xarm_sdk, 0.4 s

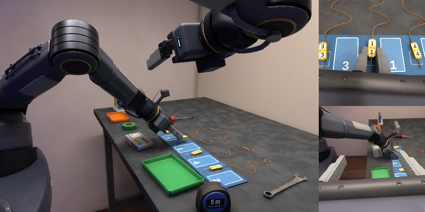R 460 -125 1152, -8 93 -36, 99 11 6, 104. L 605 174 857, 74 -3 -67, -4 -100 0, 15. Camera 267 -542 1182, 33 91 -26, 94 -35 0
right.set_servo_cartesian([460.4, -124.8, 1151.7, 171.2, -68.9, 104.2])
right.set_gripper_position(807)
left.set_servo_cartesian([604.8, 173.9, 857.4, 179.7, -47.6, -2.0])
left.set_gripper_position(119)

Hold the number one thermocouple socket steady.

right.set_servo_cartesian([486.1, -59.1, 1154.0, 174.3, -62.8, 106.3])
right.set_gripper_position(325)
left.set_servo_cartesian([595.6, 173.3, 939.5, 179.8, -47.5, -7.5])
left.set_gripper_position(0)
